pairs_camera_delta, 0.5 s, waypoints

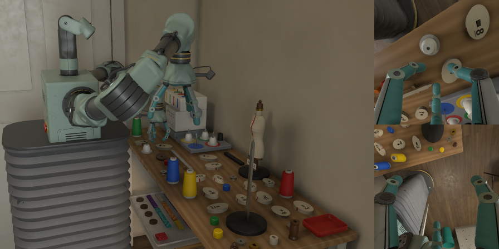R -24 -31 1117, -3 96 30, -37 27 -89, 142, tips 0 -82 147, 71 41 147, -71 41 147. L -149 68 1904, -3 95 30, -42 -28 86, 50, tips 0 33 146, 28 -17 147, -29 -17 147. Base. Camera 696, 3 -96 -29

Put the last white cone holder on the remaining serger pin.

R: position x=+0 y=+0 z=+1 rotation rx=-0.3 ry=+0.0 rz=+0.0 index index_x=+0 index_y=+0 index_z=+0 | L: position x=-50 y=+11 z=-7 rotation rx=-0.6 ry=+6.6 rz=+2.2 grip=+1 thumb thumb_x=+0 thumb_y=+1 thumb_z=+1 index index_x=+1 index_y=+0 index_z=+0 middle middle_x=+0 middle_y=+0 middle_z=+0 | base forward=+0 left=+0 turn_left=+0.0
